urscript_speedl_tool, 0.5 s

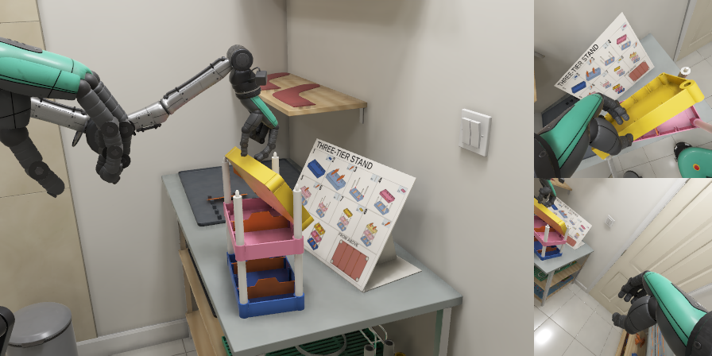R -174 147 432, 14 99 8, 87 -16 47, 29, tips 15 25 124, 21 69 125, 4 69 125, -12 70 122, -28 72 109. L -48 360 1152, -38 91 -17, -82 -42 -39, 24, tips 15 -27 124, 23 -66 126, 6 -67 125, -10 -40 66, -22 -39 59. Base. Camera 694, -1 34 94, 100 4 0

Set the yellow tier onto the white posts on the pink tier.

speedl(in_tool([0.000, 0.000, 0.000, 0.00, 0.00, 0.00]), a=5) # right
rq_move(176) # right
set_thumb([0.000, 0.000, 0.000]) # right
set_index([0.000, 0.000, 0.000]) # right
set_middle([0.000, 0.000, 0.000]) # right
set_ring([0.000, 0.000, 0.000]) # right
set_little([0.000, 0.000, 0.000]) # right
speedl(in_tool([0.000, 0.014, 0.024, -0.01, 0.00, 0.01]), a=5) # left
rq_move(190) # left
set_thumb([0.000, 0.000, 0.000]) # left
set_index([0.000, 0.000, 0.000]) # left
set_middle([0.000, 0.000, 0.000]) # left
set_ring([0.000, 0.000, 0.000]) # left
set_little([0.000, 0.000, 0.000]) # left
set_base([0.000, 0.000, 0.000])
